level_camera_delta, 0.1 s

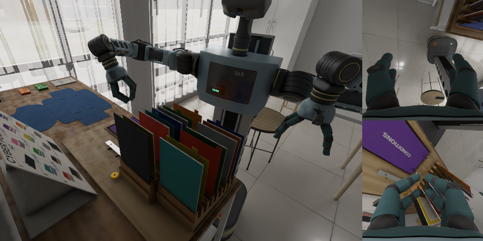R -200 359 708, 44 87 -20, 90 -43 10, 7, tips 19 -12 131, 19 12 131, -19 12 131, -19 -12 131. L 383 342 446, 0 100 0, -85 0 53, 112, tips 19 66 131, 19 -66 131, -19 -66 131, -19 66 131. Base. Camera 576, 3 55 84, 100 -5 0

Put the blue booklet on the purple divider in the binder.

R530460464499478518499t500500500i500500500m500499500r500500500 L500500500500500500500 B500500500
